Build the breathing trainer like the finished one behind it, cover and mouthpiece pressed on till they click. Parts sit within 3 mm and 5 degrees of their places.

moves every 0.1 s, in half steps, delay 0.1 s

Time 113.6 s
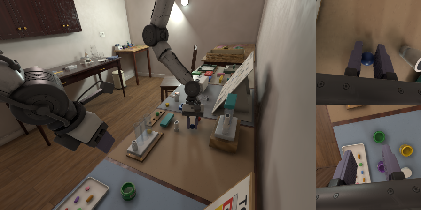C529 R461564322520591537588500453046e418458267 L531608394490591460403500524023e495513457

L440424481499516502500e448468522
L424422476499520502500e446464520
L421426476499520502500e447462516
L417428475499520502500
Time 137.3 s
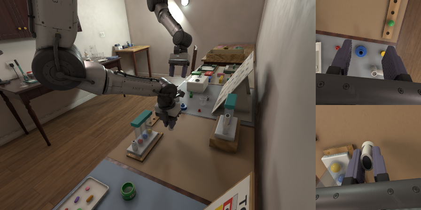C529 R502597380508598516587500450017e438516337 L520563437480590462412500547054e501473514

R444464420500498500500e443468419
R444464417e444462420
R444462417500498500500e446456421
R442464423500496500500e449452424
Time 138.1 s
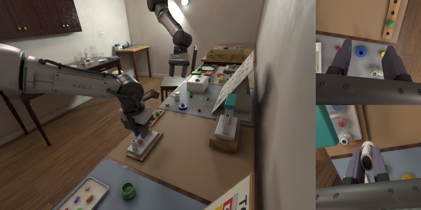C529 R476585356508598516588500452017e415497310 L520563436480590462412500547054e501473514

R444522536500498500500e477488528
R470530530e494504529
R489534522e507514526
R500526516e509514518
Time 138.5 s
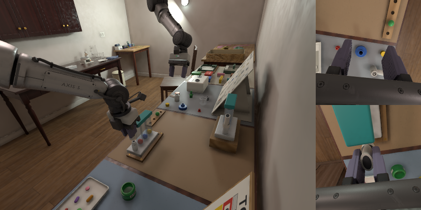C529 R468591363508598516588500453017e413496316 L520563437480590462412500547054e501473514

R502512507e505508509
Re502502501
hold
hold
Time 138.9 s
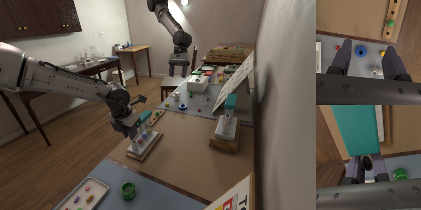C529 R468593364508598516588500453017e414497317 L520563437480590462412500547054e501473514

R501510498
R501522498497500500500
R503526500
R502524501
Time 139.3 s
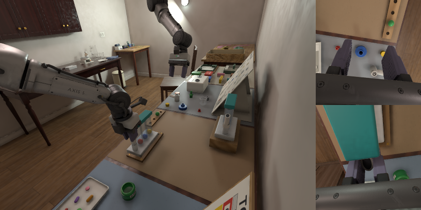C529 R469596363508599515588500453017e415499318 L520563437480590462412500547054e501473514

R500524500
R498528499
R497532497
R498530496
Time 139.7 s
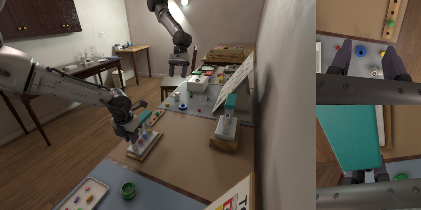C529 R469599364509598516588500453018e416500319 L520563436480590462412500547054e501473514

R500528497e514514502
R498528499
R498526499
R498524499499500502500
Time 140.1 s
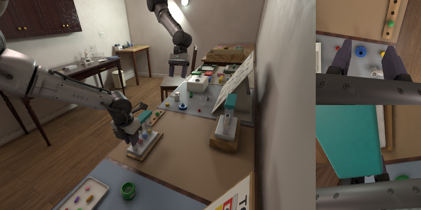C529 R469601363508598516588500453017e417501319 L520563436480590462412500547054e501473514

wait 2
R498514499
R500504500
R500498500
R500494500 L500498500
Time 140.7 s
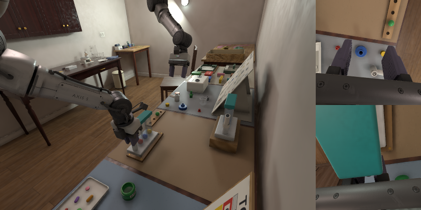C529 R469601363508599515588500453017e417501319 L521563437480590462412500547054e501473514

hold
hold
R500498500
hold
hold
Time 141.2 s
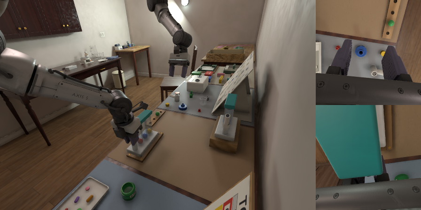C529 R469600363508599515588500453017e416500319 L521563437480590462412500547054e501473514

R500502500501500498540
R500506500501500498540
R500506500500500500540
R500502500500500500540
R500500500500500500540
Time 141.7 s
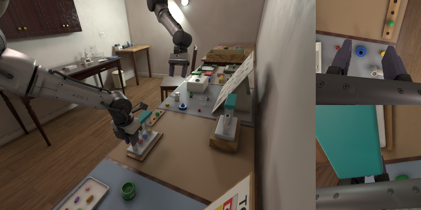C529 R469601363508599515588500453027e417501319 L521563437480590462412500547054e501473514

R500500500500500500540
R500500500500500500540
R498498499500500500540
R493486486501500498540
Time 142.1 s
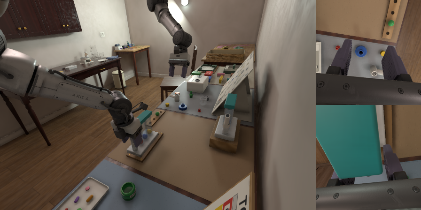C529 R469601363508599515588500453058e416501319 L521563437480590462412500547054e501473514

R486470473
R480454462508500496500e479462441
R476444460515500494500e479450420
R476436454522500490500e482438407
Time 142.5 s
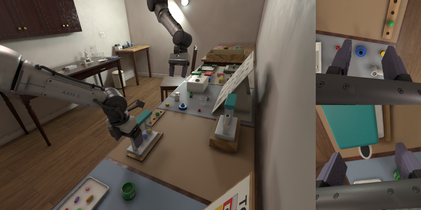C529 R465593358510598519588500453094e412493308 L521563437480590462412500547054e501473514

R477434455526502485500e490432403
R483446465524502486500
R489462475518500491500
R493480489509500495500
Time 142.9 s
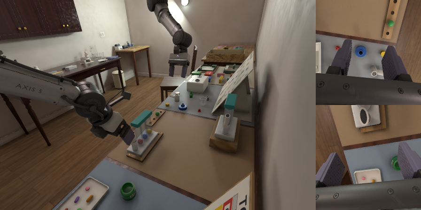C529 R461581349519592535588500452094e411481291 L520563436480590462412500547054e501473514

hold
R499500502
hold
hold
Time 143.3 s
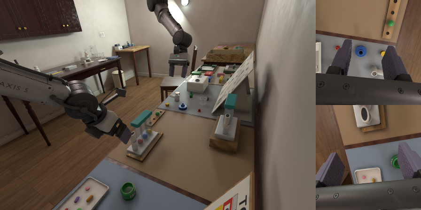C529 R461579348520591537588500452094e411479290 L521563437480590462412500547054e501473514

hold
hold
hold
hold
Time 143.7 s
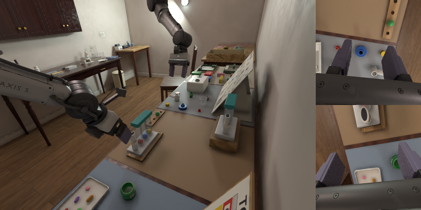C529 R461579348520591537588500452094e411479290 L521563437480590462412500547054e501473514

hold
hold
hold
hold
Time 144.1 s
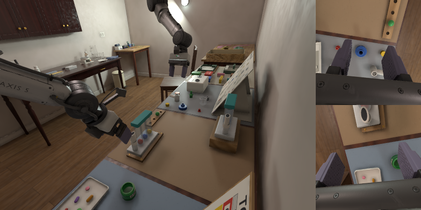C529 R461579348520591537588500452094e411479290 L521563437480590462412500547054e501473514

done
